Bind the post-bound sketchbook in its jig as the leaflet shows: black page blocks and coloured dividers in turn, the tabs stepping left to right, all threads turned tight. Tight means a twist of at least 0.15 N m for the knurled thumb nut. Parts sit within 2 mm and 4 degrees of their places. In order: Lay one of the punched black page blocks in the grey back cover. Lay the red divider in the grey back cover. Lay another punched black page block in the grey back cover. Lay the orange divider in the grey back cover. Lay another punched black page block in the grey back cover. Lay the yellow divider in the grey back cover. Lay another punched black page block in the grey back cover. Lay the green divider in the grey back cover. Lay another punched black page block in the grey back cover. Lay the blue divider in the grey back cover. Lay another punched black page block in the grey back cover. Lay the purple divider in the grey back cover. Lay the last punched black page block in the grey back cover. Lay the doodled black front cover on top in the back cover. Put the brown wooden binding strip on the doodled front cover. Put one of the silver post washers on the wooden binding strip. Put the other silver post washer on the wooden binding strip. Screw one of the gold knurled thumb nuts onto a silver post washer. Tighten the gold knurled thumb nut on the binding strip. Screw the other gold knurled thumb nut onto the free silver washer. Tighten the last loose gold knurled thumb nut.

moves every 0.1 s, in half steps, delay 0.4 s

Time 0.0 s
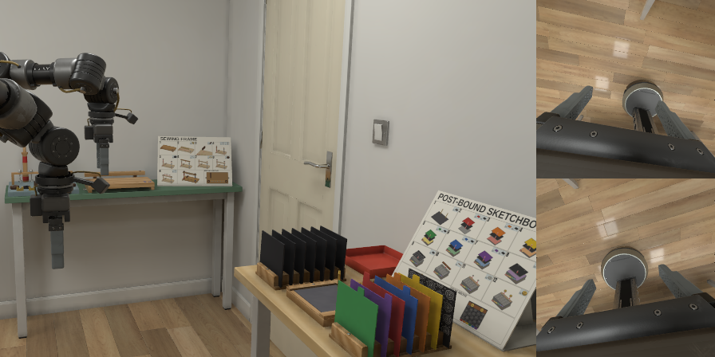C510 R401590510500600500535500406110e383496448 L390567626500600500535500407110e328505613

hold
R500496500 L500496500
R500488500e500488500 L500488500e500488500
R500476500e500476500 L500476500e499476503
R500466500e501464502 L500464500e499464503
R499456498e500458500 L498456501e501458497
R500446500e496454497 L500446500e503452492
R500448500e496454497 L499448498e501452493
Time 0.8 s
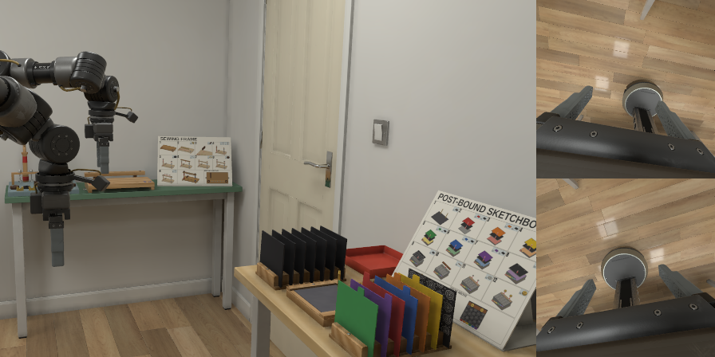C510 R401588510500600500535500406110e383495448 L390565627500600500535500406110e328504613

R499452498e497456499 L499450498e502454495
R499458498e500458500 L500458500e500458500
R500458500e500458500 L500460500e501458502
R500458500e501458502 L500460500e500458500
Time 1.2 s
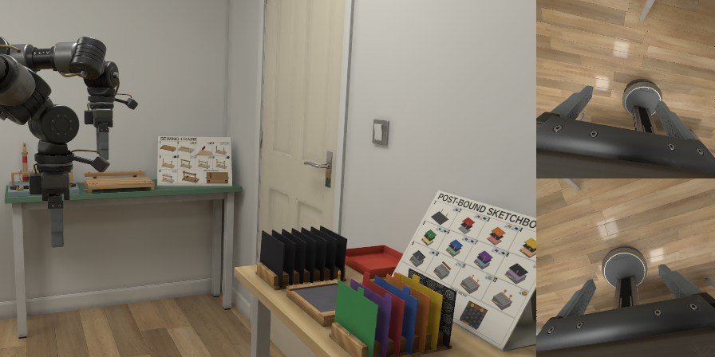C510 R401578510500600500535500406110e383486448 L390555627500600500536500407110e328495612

R500456500e500458500 L500456500e502458499
R500460500e501458502 L499458498e501458502
R500460500e501458502 L499458498e499458503
R500460500e501458502 L500458500e500458500
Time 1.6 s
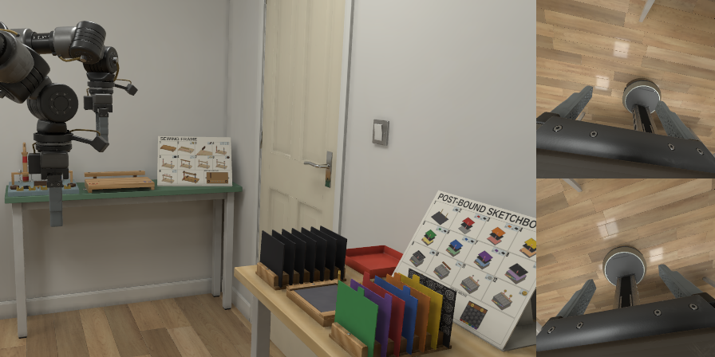C510 R401569510500600500535500406110e383477448 L390546627500600500536500407110e328486612

R500458500e500458500 L501460502e500458500
R500456500e500458500 L500458500e500458500
R500458500e500458500 L499456498e500458500
R499460498e500458500 L500458500e500458500
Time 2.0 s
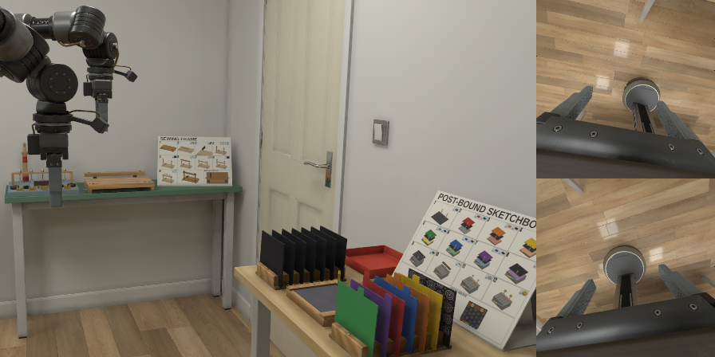C510 R401560510500600500535500406110e383468448 L390537626500600500536500407110e328477612

R499458498e500458500 L500458500e500458500
R500460500e503458501 L500460500e499458503
R500468500e506460504 L500468500e498462510
R500480500e506470504 L500480500e496472511
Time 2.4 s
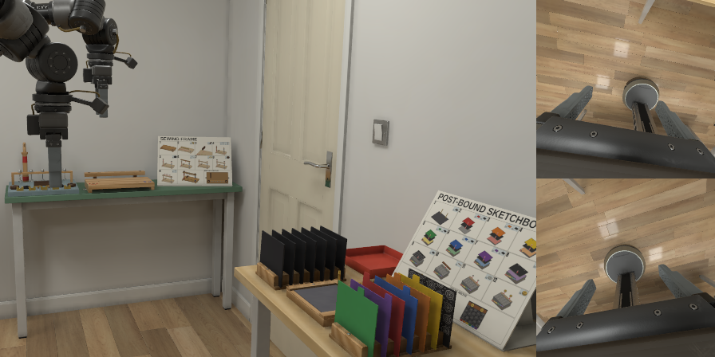C510 R401551510500600500535500406110e383459448 L390528626500600500535500406110e328468612

R500490500 L500492500e498488505
hold
R500498500
hold
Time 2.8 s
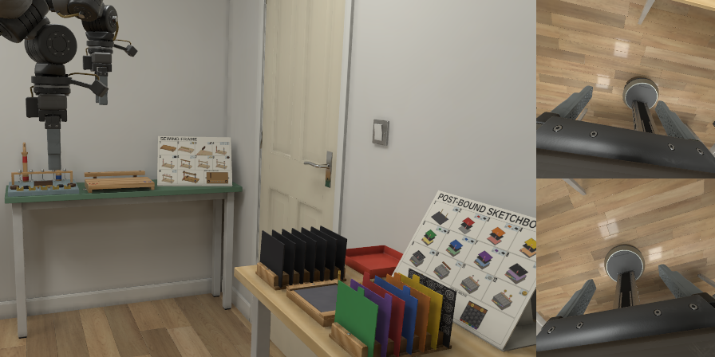C510 R401544510500600500535500406110e383450448 L390520626500600500535500406110e328459612

hold
hold
B503500498
B513500492
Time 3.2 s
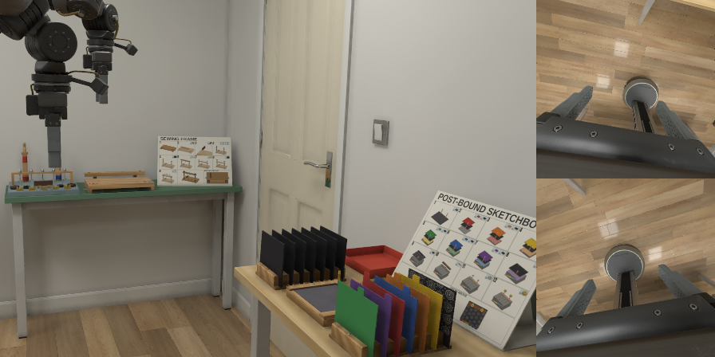C510 R401543510500600500535500406110e383449448 L390520626500600500535500406110e328458613

B526500483
B539499474
L518506500 B549499467
B556498464
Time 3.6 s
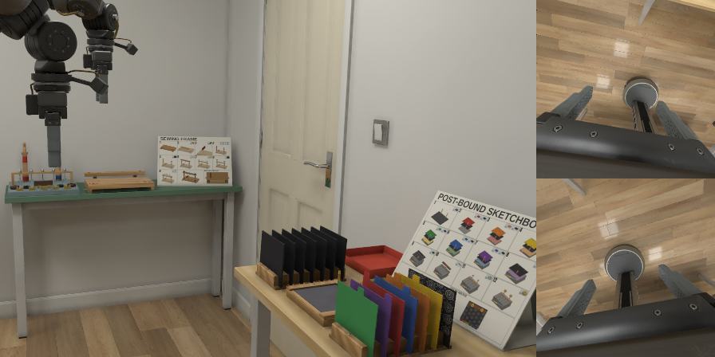C510 R402543510500600500535500406110e384449448 L391520626500600500535500406110e329458613

B559498462
B561498461
R496498497 B558498463
B551498466
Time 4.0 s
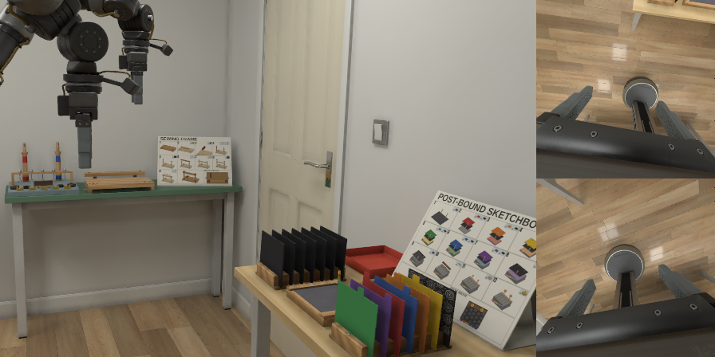C510 R420543508500600500527500404110e395449448 L419520625500600500527500404110e352458616

B542499473
B531499481
L489494501 B518499489
L486494502 B508500499
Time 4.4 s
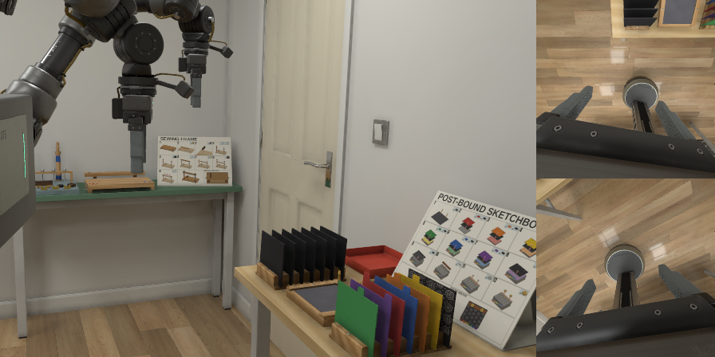C510 R445543502500600500516500401110e413449445 L458520618500600500516500401110e390458618

B511500510
B523500520
B537501530
R520508506 L520510506 B548501539
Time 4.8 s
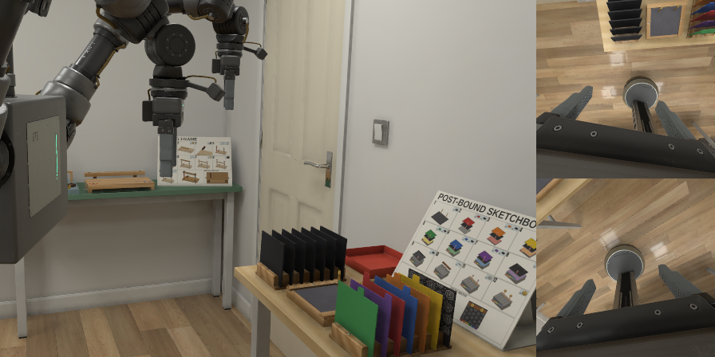C510 R457544498499600500510500401110e422449443 L476520614499600500511500401110e411458616

B556502545
B560502549
B561503550
B558502547
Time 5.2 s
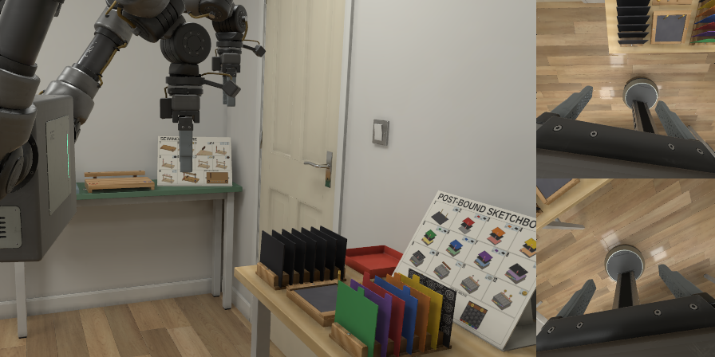C510 R467543506501600500517500402110e435449448 L477519623501600500518500402110e414458621

B552502541
B543502535
B533501526
B520501514
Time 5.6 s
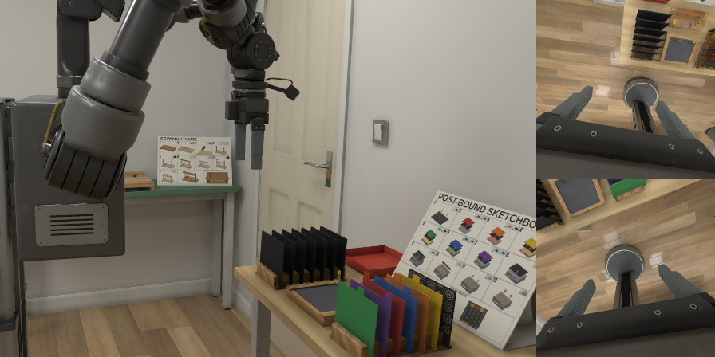C510 R494543527500600500532500405110e470449464 L487520644500600500532500405110e424458632

R490494493 L492494493
hold
hold
hold
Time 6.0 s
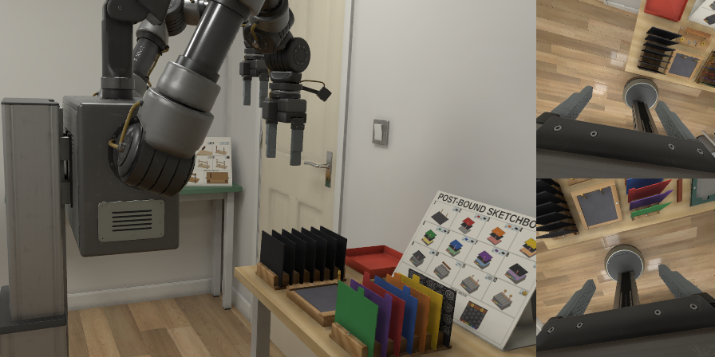C510 R509544542499600500540500408110e493449479 L492520658500600500540500408110e429458641

hold
hold
hold
hold
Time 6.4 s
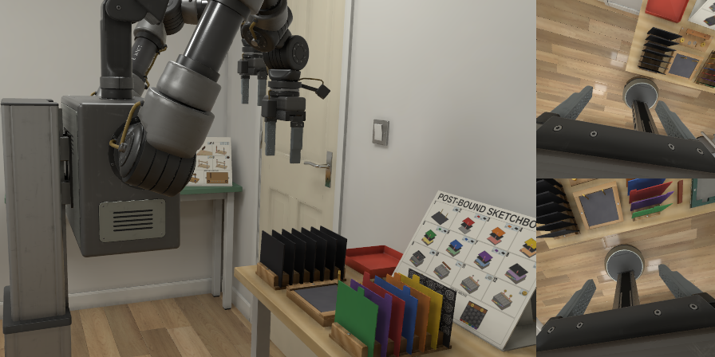C510 R509543543500600500541500409110e495449481 L490519658500600500541500409110e430458642

hold
hold
R506506499501516502460e527512492 L505518496496514497460 B500500500
R512512497504538503460e558528482 L507540488491530495460
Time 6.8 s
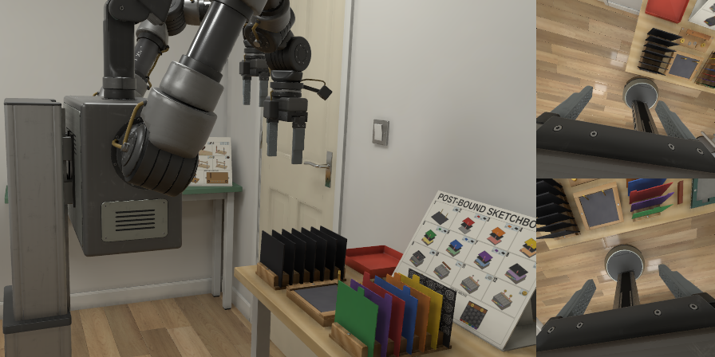C510 R510543543500600500541500409110e495449481 L491520659500600500541500409110e430458642

R522520494504564505460e588548470 L511566477487552491460e472532557
R529526491506586508460e582550468 L516586468482568484460
R534532488507602510460 L517602461479580479460e478580599
R534532488507608510460 L517608461479586474460e489600604
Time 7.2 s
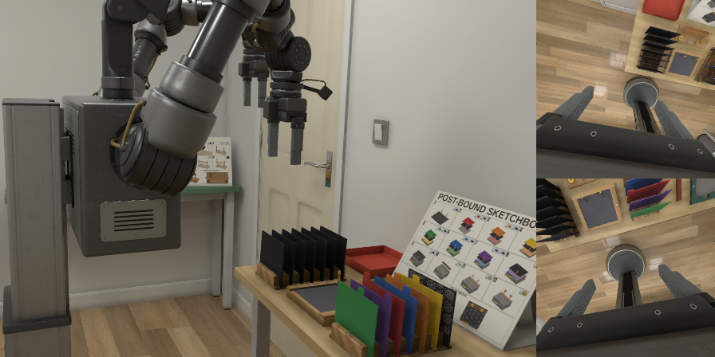C510 R510544543499600501533501406103e497450480 L491522658501600498535498406099e429458643

R534532488506612513467 L515612462481588469471e493612598
R534532488505610515500 L515610462482584466500e494610582
R535534486505610520500 L517608461484582461500
R536534483504610522500 L519608460486578460500
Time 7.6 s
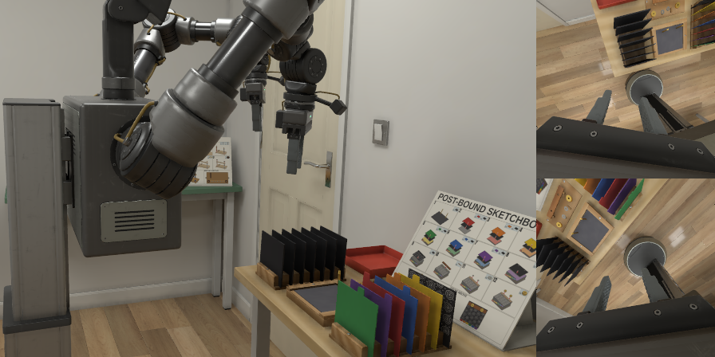C510 R516550541496600507470505405046e513459474 L495541651508598483484485402041e425469658

R535534486502610523500 L517606461489566463500
R536532487500608524500e529540467 L514606465493550470500
R534532488499608527500e523540465 L512604468493530481500e525576521
R533532487500608529500e525544464 L511600473496514491500
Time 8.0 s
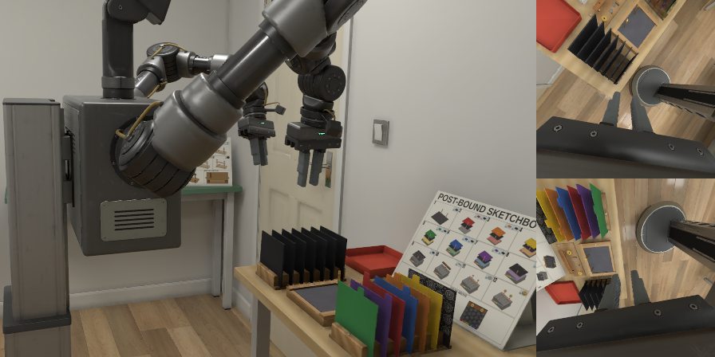C510 R524557538492598515410499457020e522467467 L498564643516592464427487433019e424491676

R533532487499608531500e525546464 L510590475
R535534486496608535500e524546467 L509580476500502500500
R535534486495606537500e522548467 L508556483
R536534487496606539500e520550466 L505532491
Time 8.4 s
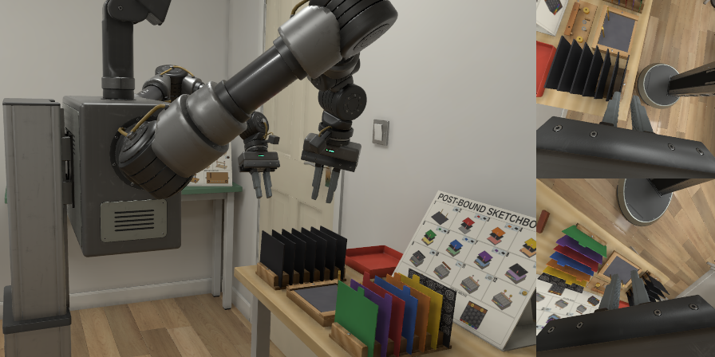C510 R530563536489597522405483525020e529477459 L501584637519587455409498458019e427507681

R534532488495604540500e518548467 L501512497
R533532487494604543500e516550468
R535532486493602545500e514548469
R535534486492600548500e511548473
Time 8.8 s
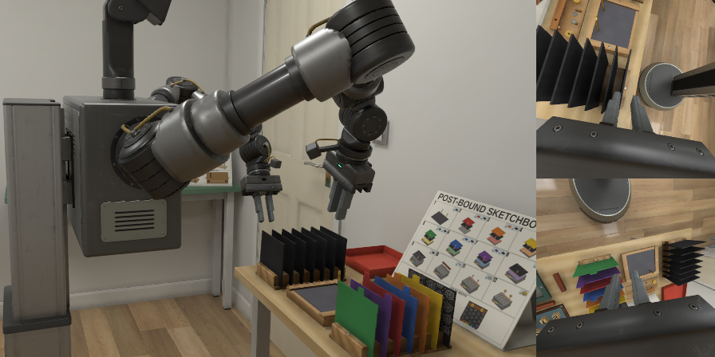C510 R539571533485594531466465587020e535487452 L503601632518587453408498461019e434516682

R536534487491596546500
R539538488492588544500
R544546486493570537500
R549556482495546527500
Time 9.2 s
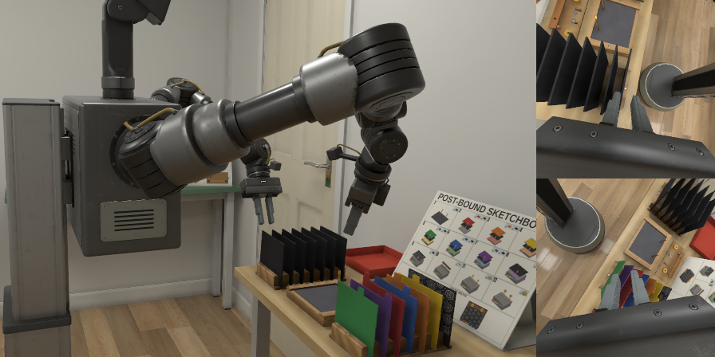C510 R546578530482590539545472585020e538497445 L503601632518587453408498461019e434516682

R556564478498524514500
R557568480e515534513
R546556485498502501500e513522518
R532540489
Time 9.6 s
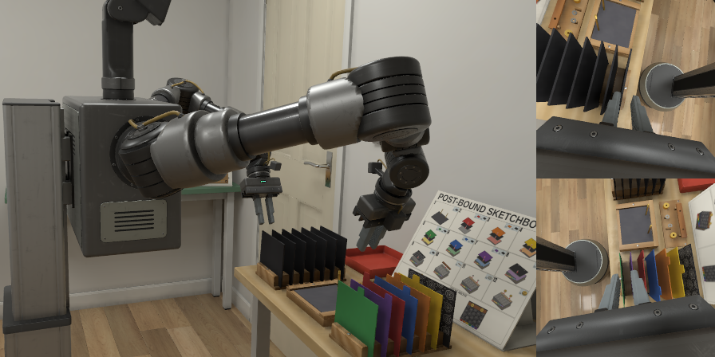C510 R555587527480587545589497546020e541508441 L503601632518587453408498461019e434517682

R517520494
R505508497
hold
hold
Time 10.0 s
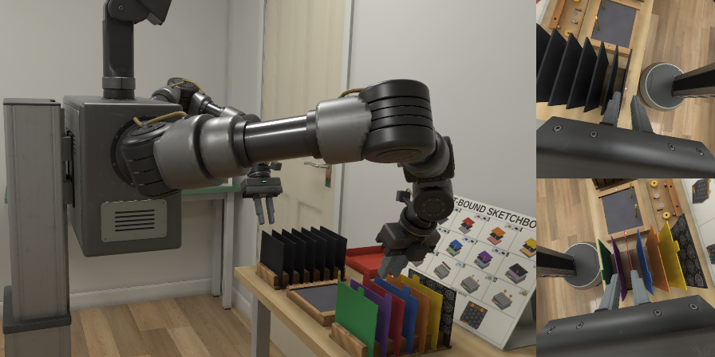C510 R566600524479587545592502539020e544515444 L504602632518587454408498461019e434516682

hold
hold
hold
L500516500
L500532500
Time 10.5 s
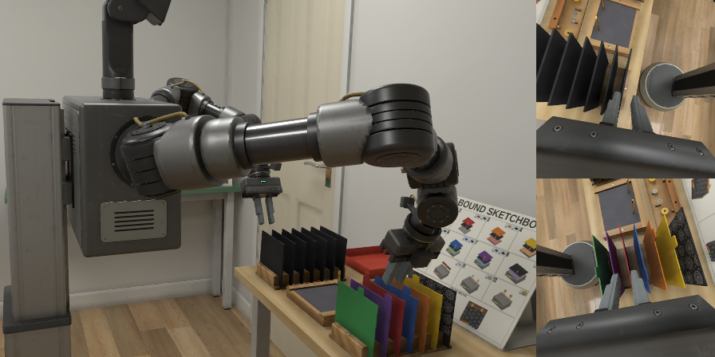C510 R567601523479587545592502539020e544517445 L503601632518587453408498461019e434516682

L503548501
L503552501
L502540499
L500520500500498500500
hold
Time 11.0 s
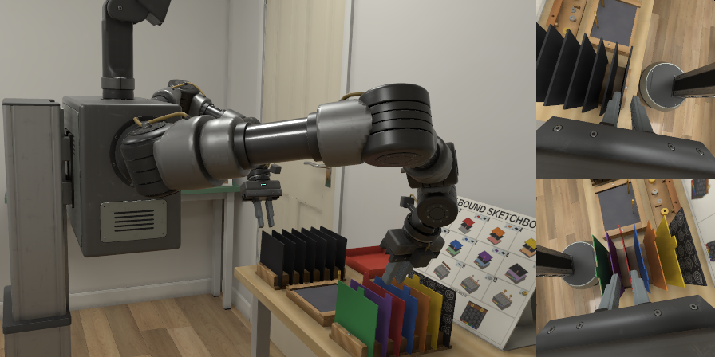C510 R567601523479587545592502539020e544517445 L503605632518587454408498461019e435518682

hold
L500500500
L500500500500500500480
hold
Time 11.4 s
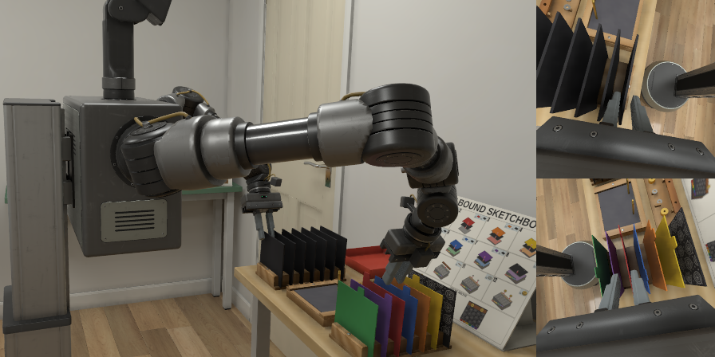C510 R567601523479587545592502539020e544517445 L504613632518587453408498460019e437523682

hold
hold
L500500500
hold
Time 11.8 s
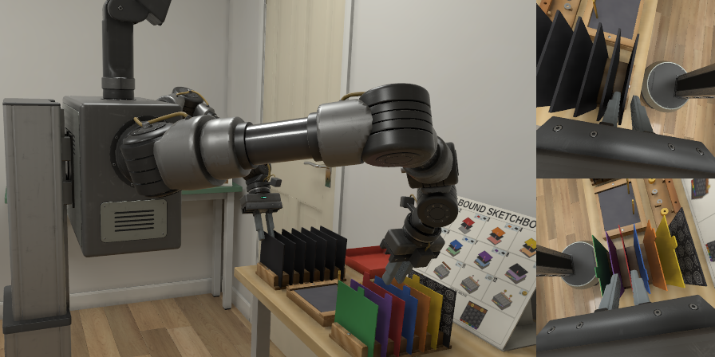C510 R567601523479587545592502539020e544517445 L504613632519587453408498460014e437524682

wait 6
L500482500
L500462500
L500434500
L500414500e481450498
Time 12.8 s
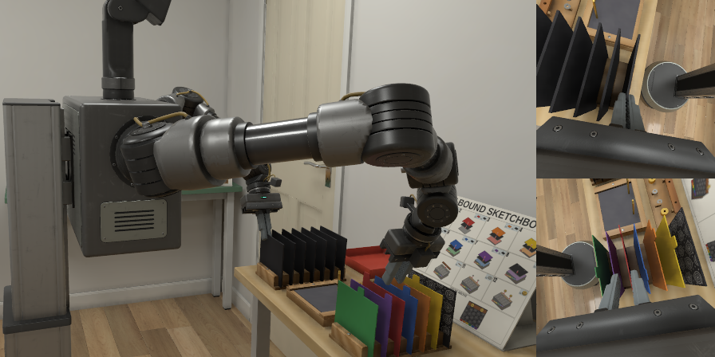C510 R567601523479587545592502539020e544517445 L504613632518587453408498460003e437524682

L499398498e480440494
L500396496e481442491
L505410487502502495500
L509430476505502487500
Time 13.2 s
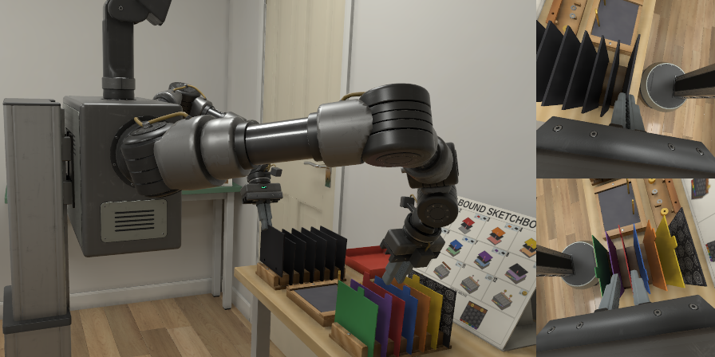C510 R567601523479587545592502539020e544517445 L504603632519587454408498460003e435520682

L510460460509500478500
L512482446512500470500
L515498438514500465500
L518506434514500465500e522500494
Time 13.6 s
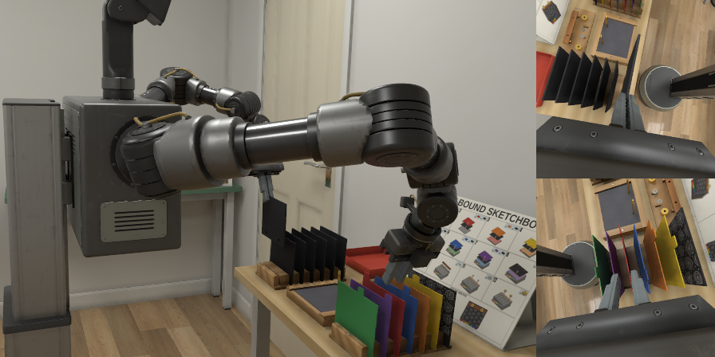C510 R567601523479587545592502539020e544517445 L505583630521587455408502461003e431508681

R502500499 L520508433514500465500e536500487
L520510433514500465500e550504483
L518512434514500465500e560510478
L518514434513500463500e572514470
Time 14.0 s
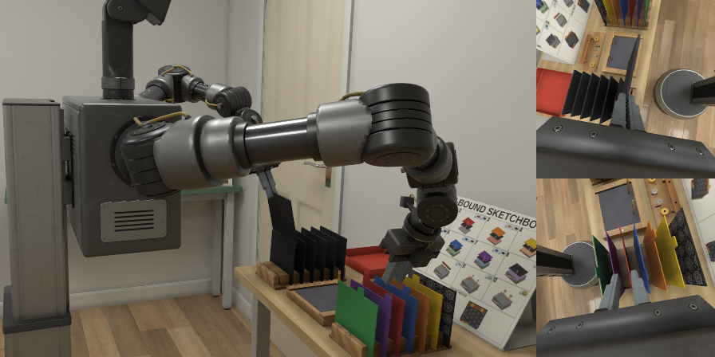C510 R567601523479587545592502539020e544517445 L507580621537585462410522461003e430506680

L519518438514500465500
L522520439516502464500
L526526443515502462500
L529532453514500465500
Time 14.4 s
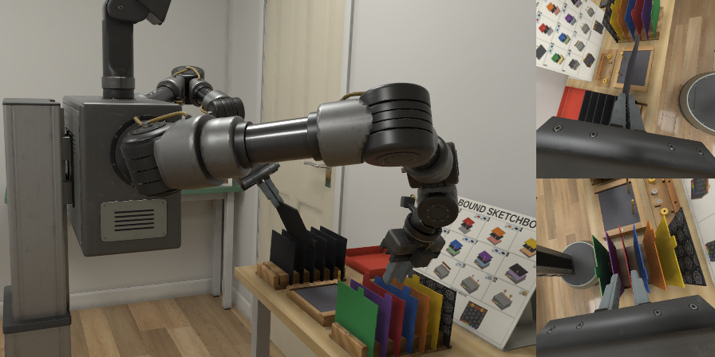C510 R567601523479587545592502539020e544516445 L512583605560575472421551466003e441507677

L522530472510500473500
L516524486507500481500e498604514
L512518492504500485500e473614526
L512516492505500487500e459638526
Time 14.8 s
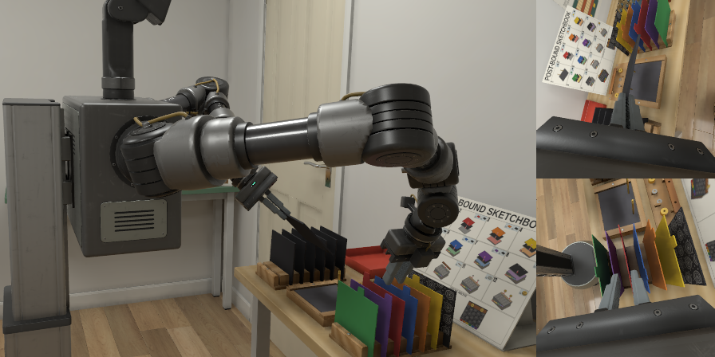C510 R567601523479587545592502539020e544517445 L516587594576561478435571473003e459515668

L512516488503502488500e434672520
L514516491503500488500e415694507
L514516493505500487500e405706481
L513514500507500486500
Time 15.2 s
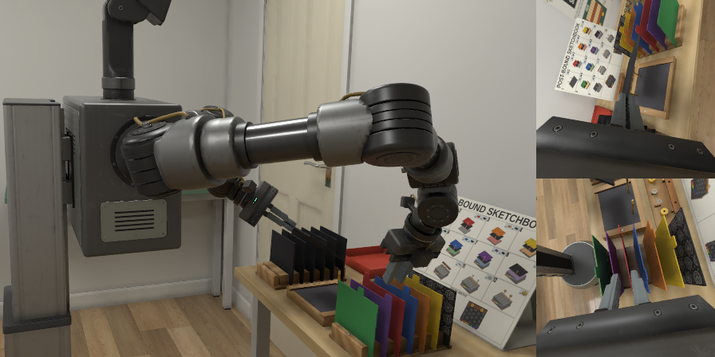C510 R567601523479587545592502539020e544517445 L520592589584550481447581477003e462536669

L515514504505500487500
L518514505504498485500
L517518503504498485500
L515520504505498487500e442592428
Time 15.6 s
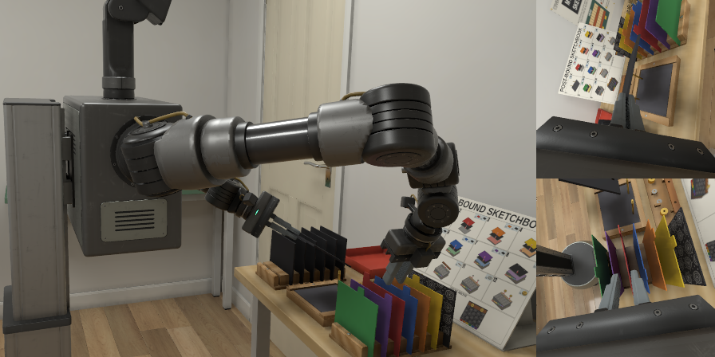C510 R568601523479587545592502539020e544517445 L523598586588544482453586481003e449572669

L520526500508498483500e446580424
L526540494510498475500e446574417
L526548494511498471500e452558432
L518546496510498473500e463538453
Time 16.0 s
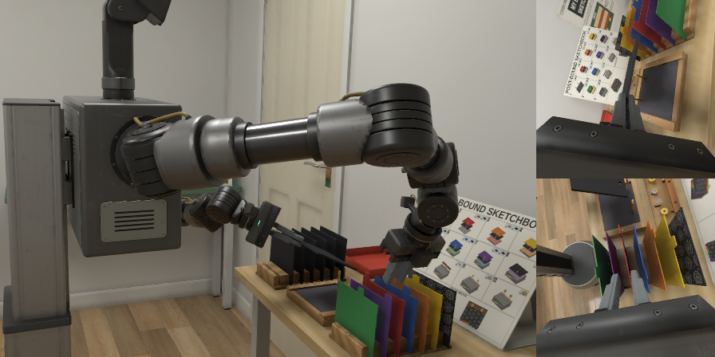C510 R567601523479587545592502539020e544517445 L526602586592537484461591484003e432601656

L507536497509500481500
L502524499507500486500
L499516498504500489500
hold
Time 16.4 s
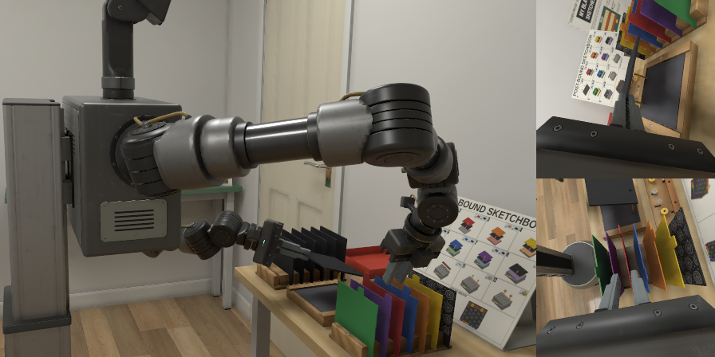C510 R567601523479587545592502539020e544517445 L531610585597523487476597490003e422615641

L499502498
L500500500
hold
hold
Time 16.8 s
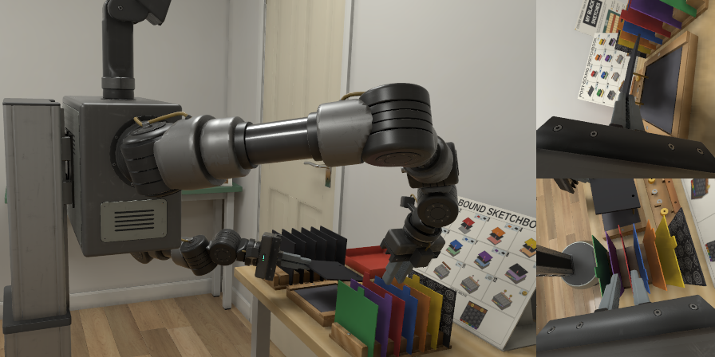C510 R567601523479587545592502539020e544517445 L531615585598514488485599494003e418619637

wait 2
R500516500 L500502500501500497500
R500532500 L498504501
R500548500 L497508499501502497500
R500552500502498499500 L499512498
R500538500e505532502 L500522500
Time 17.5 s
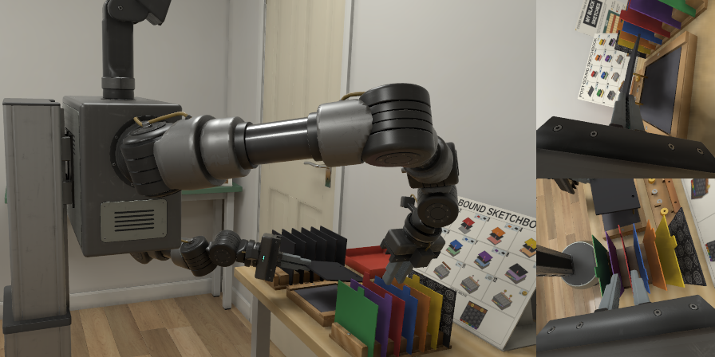C510 R567601523479587545592502539020e544517445 L531615585598514488485599494003e418619637

R500520500500500500480e503524496 L500530500498500501500
L500542500496500506500
R500502500 L500548500495500509500
L501540502497500508500
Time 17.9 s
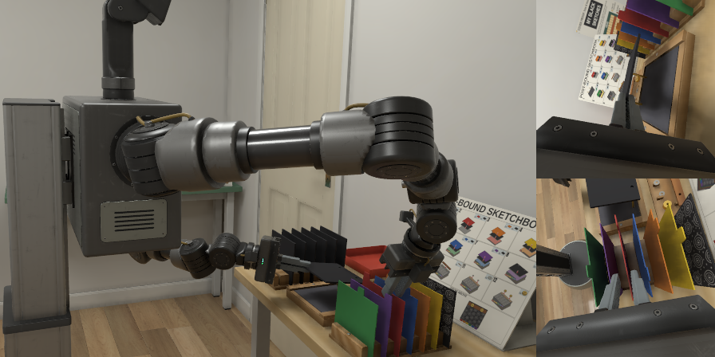C510 R567609523479587545592502539020e546522446 L531617585598512487487599495003e417619637

R500500500 L500526500
L500512500
hold
hold
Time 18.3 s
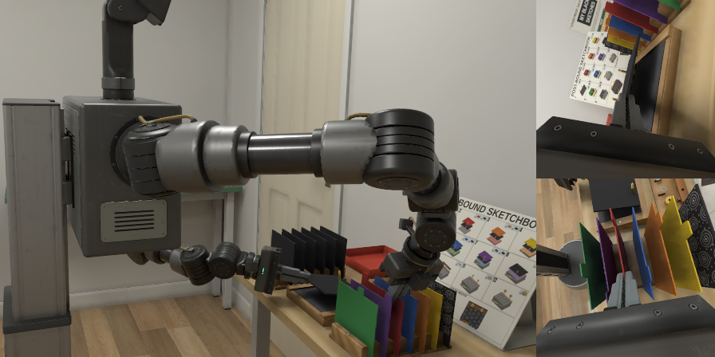C510 R568613523479587545592502540001e546525446 L531625585598515487484598493003e416620636

hold
R500482500 L500500500500500500510
R500462500 L500500500500500500507
R500434500
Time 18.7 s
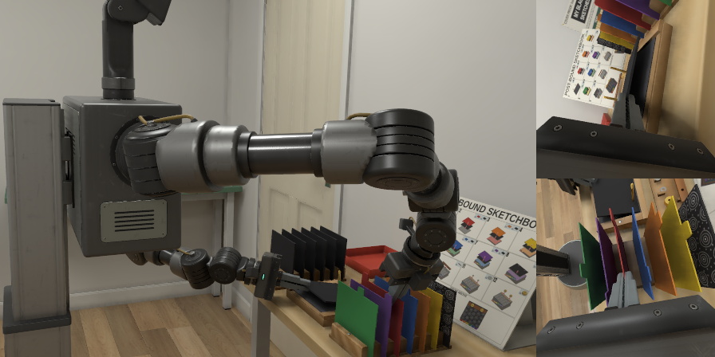C510 R568613523479587545592502540001e546525446 L531629585598517487482598492003e415620636

R498414501
R499398503
R497398504502500499500e483442492
R492410511504500494500
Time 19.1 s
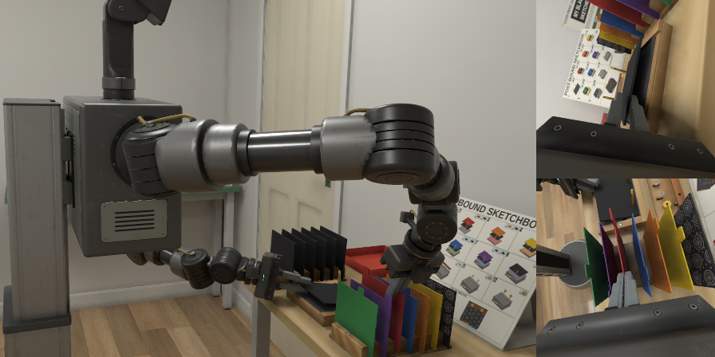C510 R568608523479587545592502540001e546523445 L531629585598517487482598492010e416620636

R483430519505500487500 L497498499
R471460533508500479500 L488498499
R461484545513500472500 L478500499498500501510
R454498553515500466500 L464496499499500503500
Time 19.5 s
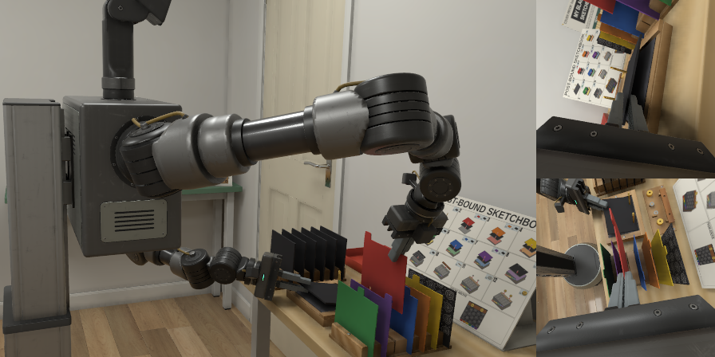C510 R567587524480586546592500539001e543513443 L531629585598517487482598492010e416620636

R452504553516500464500 L456490501498500505500
R452508553516500464500 L456478510494500511500
R454510553514500465500e511508519 L464464521491500519500
R455512554514500465500e517506536 L473450532489500527500
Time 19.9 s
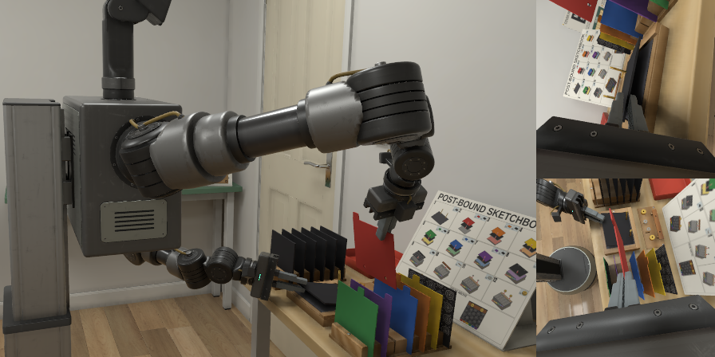C510 R561580531495585552590482539001e540509438 L528629585597518487481598492011e414620636

R457514555515498466500e521514545 L480440538487500533500
R465514547515498471500 L484444536488500530500
R473512537512500474500 L488454530490500525500
R475512532509502478500 L490460525491502522500
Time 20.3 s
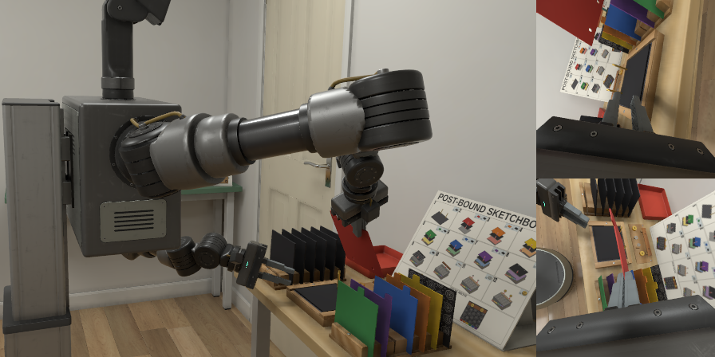C510 R552581541514579560583458536001e541511439 L520624587596525486473596488020e408618641

R477514531509500478500 L490460525491502522500
R483518530510500480500 L489462527491500524500
R486522526509500481500 L489466529491500524500
R487524524509500481500 L490470531493500523500e559364536
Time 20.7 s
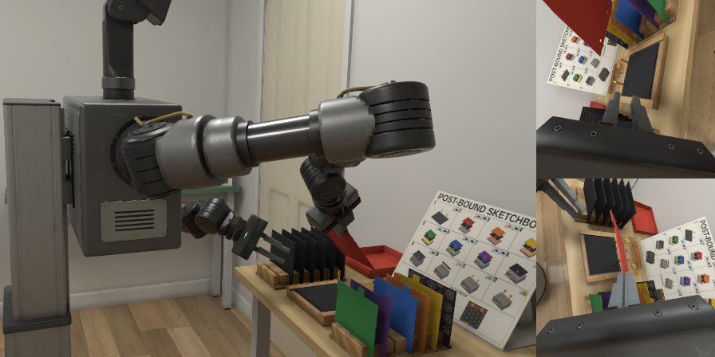C510 R544584552532566568570436530001e545515448 L516612594588544482453586479020e416603660

R488526521509498481500e507590501 L489478529493500523500
R491528518509500481500e497620479 L493482528492500521500
R493526519509500482500e481650465 L495486527494500520500
R495528518509500482500e460682457 L497486526494500520500
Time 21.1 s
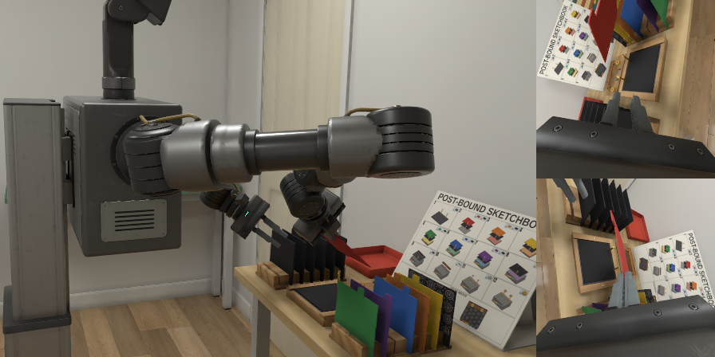C510 R540589558541556572560424526001e549524457 L514604600581555479441577474020e433571677

R501528515509500482500 L498492523493500519500
R503528512508500483500 L498498523493500519500
R505528511509500481500 L498502525493500519500
R504526514509500481500 L499502527492500517500
